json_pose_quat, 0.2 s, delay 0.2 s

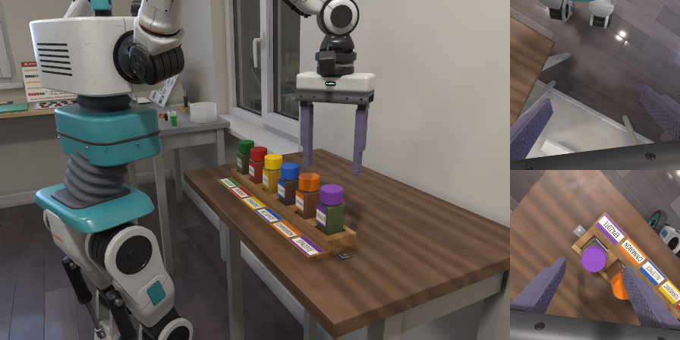R 161 -612 168, 1 0 -100, -26 97 0, 84. L 315 140 359, 0 0 -100, -30 95 0, 128. Base. Camera -468 -1007 412, 69 65 -33, 68 -73 -2
{"right": {"position": [0.161, -0.612, 0.168], "rotation": [0.003, -0.131, 0.991, 0.000], "gripper": 0.084}, "left": {"position": [0.315, 0.140, 0.359], "rotation": [0.001, 0.152, -0.988, 0.000], "gripper": 0.128}, "base": [0.000, 0.000, 0.000]}

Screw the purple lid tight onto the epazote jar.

{"right": {"position": [0.160, -0.613, 0.227], "rotation": [0.001, -0.274, 0.962, -0.001], "gripper": 0.100}}
